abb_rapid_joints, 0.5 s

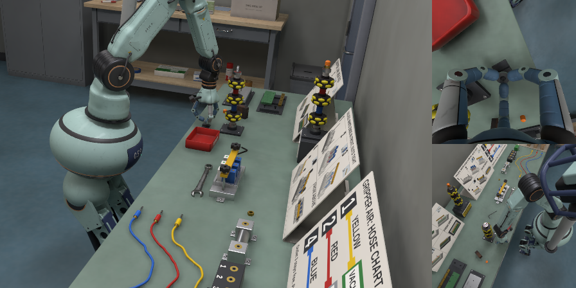R joints -44 26 125 -13 25 -63, 262 277 24, 0 -1 -100, -48 88 0, 18, tips 0 -18 133, 13 8 133, -15 9 133. Torso joints 280. Base. Camera 634 -1489 755, -16 89 -42, 97 21 8
MoveAbsJ [-44.3,25.6,125.2,-13.0,24.6,-62.7], vmax, fine, tool0;
g_MoveTo 18.3;
Set_thumb [0.0,-18.2,132.6];
Set_index [13.4,7.7,132.7];
Set_middle [-15.5,8.7,132.5];
Set_torso [280.0];
Set_base [0.0,0.0,0.0];

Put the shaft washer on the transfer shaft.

MoveAbsJ [-44.8,21.7,125.0,-11.3,28.8,-64.3], vmax, fine, tool0;
g_MoveTo 3.1;
Set_thumb [0.0,-12.6,128.9];
Set_index [5.9,3.3,127.5];
Set_middle [-7.4,4.4,127.3];
Set_base [0.1,0.0,0.0];
